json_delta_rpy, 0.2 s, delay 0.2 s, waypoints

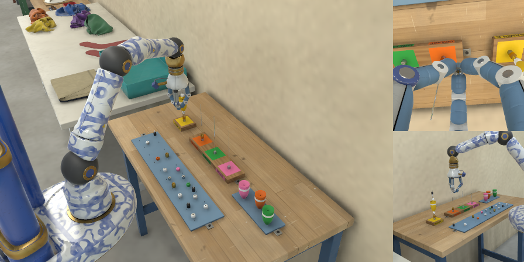R 571 107 199, 1 1 -100, 80 60 1, 7, tips 0 -12 146, 10 6 146, -10 6 146. Base. Camera -287 -910 979, 56 60 -57, 71 -71 -5

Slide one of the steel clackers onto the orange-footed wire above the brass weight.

{"arm": {"position": {"x": 56.5, "y": -66.7, "z": 40.5}, "rotation": {"roll": -0.1, "pitch": 0.4, "yaw": -8.0}, "grip": 0.00, "thumb": {"thumb_x": 0.0, "thumb_y": 10.0, "thumb_z": -5.4}, "index": {"index_x": -11.9, "index_y": -6.2, "index_z": -6.9}, "middle": {"middle_x": 13.3, "middle_y": -7.7, "middle_z": -8.3}}, "base": {"forward": -0.2, "left": -0.2, "turn_left": 0.0}}
